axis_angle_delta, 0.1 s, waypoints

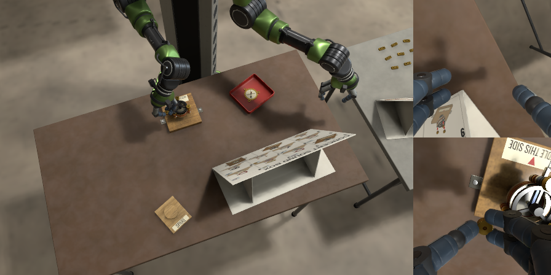R 466 86 122, 0 0 -100, -82 57 0, 6, tips 0 -12 145, 12 11 146, -12 11 146. L 245 692 145, 0 0 -100, -1 100 0, 64, tips 0 41 145, 12 -40 147, -12 -41 147. Base. Camera 1036 419 1341, -38 -12 -92, -27 96 -1

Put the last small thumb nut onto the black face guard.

right position: -2.2 2.1 -0.6; rotation: 0.07 -0.28 -0.96 0.5; gripper: 0.0; thumb: 0.0 0.7 -0.3; index: 0.0 -0.5 -0.2; middle: 0.0 -0.5 -0.2
left position: 0.0 0.0 0.0; gripper: 6.4; thumb: 0.0 0.0 0.0; index: 0.0 0.0 0.0; middle: 0.0 0.0 0.0
base: 0.0 0.0 0.0
